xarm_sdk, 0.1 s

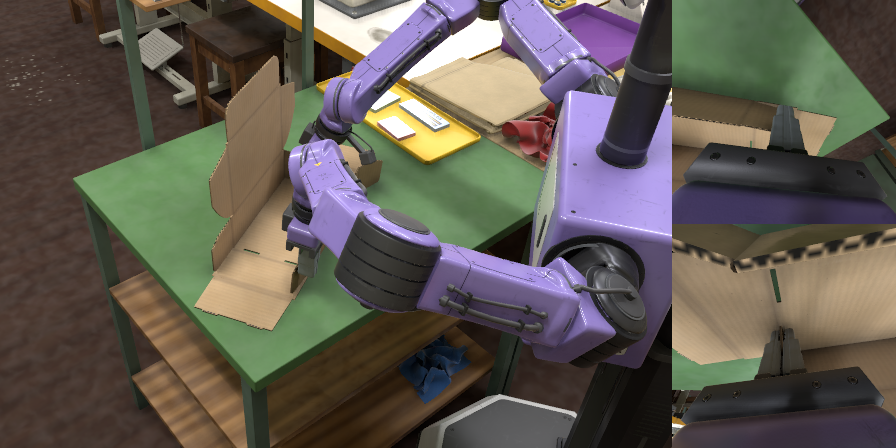R 566 -214 19, 37 -2 -93, 6 100 1, 7. L 476 77 59, 8 -2 -100, 9 100 -1, 0. Base. Camera 226 894 884, 18 -74 -65, -96 -26 3
right.set_servo_cartesian([566.3, -213.7, 19.0, 179.7, 21.7, 176.5])
right.set_gripper_position(60)
left.set_servo_cartesian([475.7, 76.8, 59.2, -179.5, 4.7, 174.7])
left.set_gripper_position(0)
base.move(0.0, 0.0, 0.0)

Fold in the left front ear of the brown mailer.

right.set_servo_cartesian([567.9, -217.2, 1.0, 180.3, 20.1, 177.1])
right.set_gripper_position(0)
left.set_servo_cartesian([519.5, 58.0, 62.1, -179.9, 3.1, 174.7])
left.set_gripper_position(3)
